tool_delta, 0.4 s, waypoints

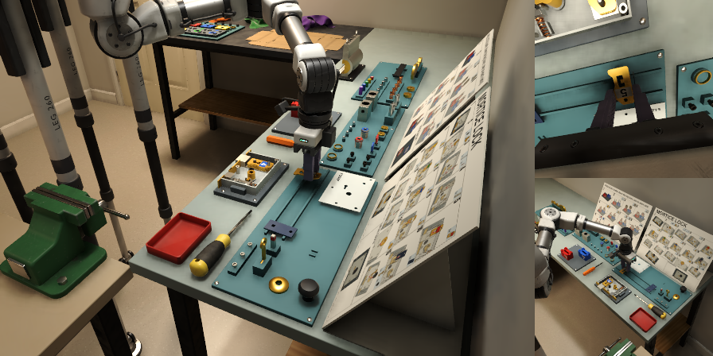R 92 496 758, 0 100 0, 44 0 90, 27. Camera 529, -1 56 83, 100 2 0

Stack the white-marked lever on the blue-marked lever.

R588501481500500500473
